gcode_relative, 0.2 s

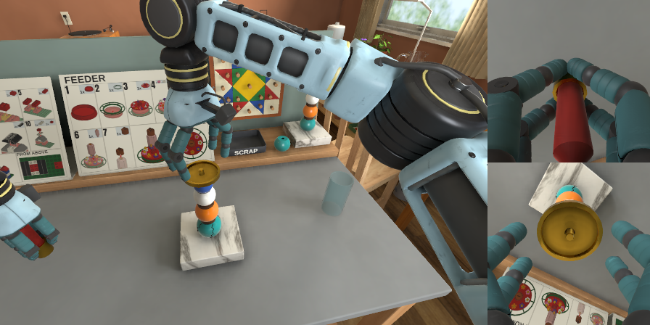R 481 -4 256, 0 0 -100, -57 82 0, 72, tips 18 -44 131, 19 45 131, -19 44 131, -19 -44 131. L 471 331 95, 0 0 -100, 57 82 0, 0, tips 20 6 129, 19 -8 130, -19 -8 130, -19 9 130. Base. Head -11 38. Camera 139 -15 504, 77 -16 -62, -20 -98 0

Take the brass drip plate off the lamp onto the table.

T1 G91 G1 X0.0 Y0.0 Z0.0 A0.0 B0.0 C0.0 S72.8
T2 M100 (middle) 0.0 1.0 -0.1
T2 M100 (ring) 0.0 -1.1 -0.1
